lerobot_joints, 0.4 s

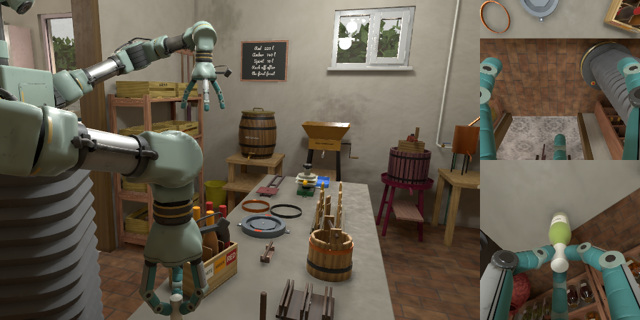R joints 101 69 -116 109 -117 87 -71, 426 -405 193, 0 0 -100, -9 -100 0, 14, tips 0 -15 144, 13 7 144, -13 7 144. L joints 122 39 -106 77 -111 125 -98, 540 284 474, 0 0 -100, 0 -100 0, 142, tips 0 82 147, 71 -41 147, -71 -41 147. Torso joints 411. Base. Camera 428 -874 536, 20 96 -22, 98 -20 2
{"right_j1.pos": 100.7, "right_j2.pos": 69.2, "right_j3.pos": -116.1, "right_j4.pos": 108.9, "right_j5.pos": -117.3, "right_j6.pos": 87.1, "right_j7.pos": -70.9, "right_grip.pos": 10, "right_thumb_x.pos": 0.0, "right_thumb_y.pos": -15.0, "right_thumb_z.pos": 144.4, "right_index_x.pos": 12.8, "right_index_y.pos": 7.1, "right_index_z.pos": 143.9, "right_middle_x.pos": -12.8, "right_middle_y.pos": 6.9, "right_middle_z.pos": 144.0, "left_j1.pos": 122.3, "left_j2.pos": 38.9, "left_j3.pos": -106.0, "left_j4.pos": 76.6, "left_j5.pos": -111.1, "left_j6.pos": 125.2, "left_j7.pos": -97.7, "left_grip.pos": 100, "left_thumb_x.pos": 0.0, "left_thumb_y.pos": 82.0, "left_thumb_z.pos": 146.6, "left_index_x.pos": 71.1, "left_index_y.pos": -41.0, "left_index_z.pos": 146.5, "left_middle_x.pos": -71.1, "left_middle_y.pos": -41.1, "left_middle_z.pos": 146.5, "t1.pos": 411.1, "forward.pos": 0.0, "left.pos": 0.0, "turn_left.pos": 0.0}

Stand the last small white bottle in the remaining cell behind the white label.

{"right_j1.pos": 103.0, "right_j2.pos": 69.5, "right_j3.pos": -115.7, "right_j4.pos": 109.7, "right_j5.pos": -117.1, "right_j6.pos": 89.9, "right_j7.pos": -71.9, "right_grip.pos": 0, "right_thumb_x.pos": 0.0, "right_thumb_y.pos": -3.1, "right_thumb_z.pos": 138.3, "right_index_x.pos": -4.2, "right_index_y.pos": -1.9, "right_index_z.pos": 133.9, "right_middle_x.pos": 4.1, "right_middle_y.pos": -2.2, "right_middle_z.pos": 134.0, "left_j1.pos": 122.4, "left_j2.pos": 39.0, "left_j3.pos": -106.0, "left_j4.pos": 76.6, "left_j5.pos": -111.1, "left_j6.pos": 125.2, "left_j7.pos": -97.7, "left_grip.pos": 100, "left_thumb_x.pos": 0.0, "left_thumb_y.pos": 82.0, "left_thumb_z.pos": 146.6, "left_index_x.pos": 71.1, "left_index_y.pos": -41.0, "left_index_z.pos": 146.5, "left_middle_x.pos": -71.1, "left_middle_y.pos": -41.1, "left_middle_z.pos": 146.5, "t1.pos": 411.2, "forward.pos": -0.2, "left.pos": -0.1, "turn_left.pos": 0.0}
